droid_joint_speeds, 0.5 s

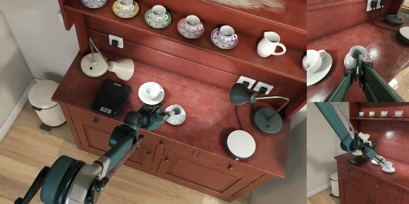R joints 47 38 145 -33 51 -134, 599 -791 86, 12 -74 -66, -99 -16 0, 4. Torso joints 177. Camera 69 -314 1475, 40 -28 -88, -45 -89 8

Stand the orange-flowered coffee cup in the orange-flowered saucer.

[0.00, 0.05, 0.06, 0.00, -0.01, 0.00, 0.80, 0.000]
